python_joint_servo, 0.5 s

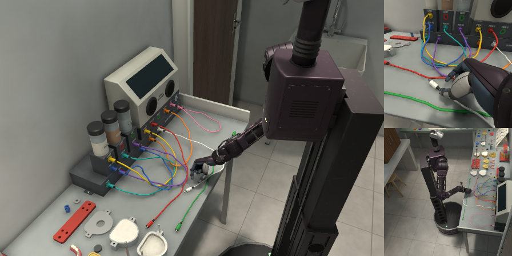R joints -20 28 -32 103 -33 -32 110, 331 -110 43, 31 51 -80, 86 -52 0, 10, tips 13 23 105, 13 55 105, 5 36 62, -8 33 55, -18 32 50. Torso joints 902. Base. Camera 278 785 1012, 6 -78 -62, -100 -8 0
arm.servo_j([-0.357, 0.483, -0.555, 1.789, -0.575, -0.558, 1.923])
arm.gripper.move(0.010)
arm.move_thumb(0.013, 0.023, 0.105)
arm.move_index(0.013, 0.055, 0.105)
arm.move_middle(0.005, 0.036, 0.062)
arm.move_ring(-0.008, 0.033, 0.055)
arm.move_little(-0.018, 0.032, 0.050)
torso.move(0.902)
base.move(0.000, 0.000, 0.000)

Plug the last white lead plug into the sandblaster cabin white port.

arm.servo_j([-0.360, 0.442, -0.540, 1.778, -0.601, -0.574, 1.930])
arm.move_thumb(0.012, 0.024, 0.104)
arm.move_index(0.012, 0.055, 0.105)
arm.move_middle(0.005, 0.037, 0.062)
